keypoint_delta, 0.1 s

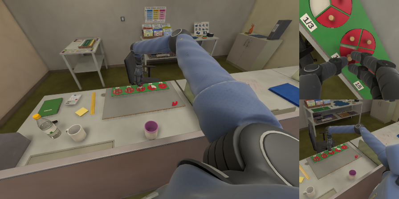R -105 638 960, -5 100 0, -42 -2 -91, 1, tips 0 -14 176, 15 12 178, -15 8 177. Base. Head -34 42. Camera 713, 0 67 74, 100 0 0

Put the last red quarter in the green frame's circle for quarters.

R499511503496499497501500505t500503499i500496498m500500500 B500500500 E501500
